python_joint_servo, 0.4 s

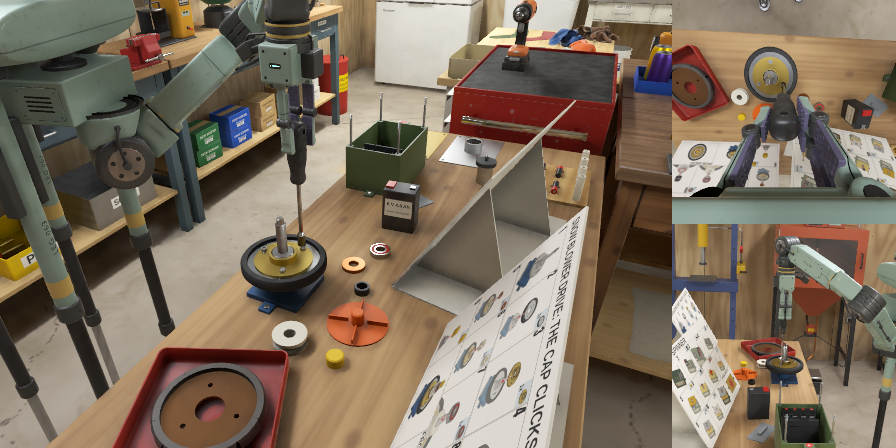R joints -43 124 65 93 53 111 128, 630 -104 285, -1 2 -100, 21 98 1, 31. Torso joints 610. Base. Camera 856 -794 570, -20 83 -53, 98 22 -2
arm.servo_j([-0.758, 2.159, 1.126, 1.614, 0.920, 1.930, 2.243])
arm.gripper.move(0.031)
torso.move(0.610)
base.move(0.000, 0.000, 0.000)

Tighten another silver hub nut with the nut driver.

arm.servo_j([-0.764, 2.168, 1.135, 1.604, 0.903, 1.918, 1.321])
arm.gripper.move(0.022)
torso.move(0.608)
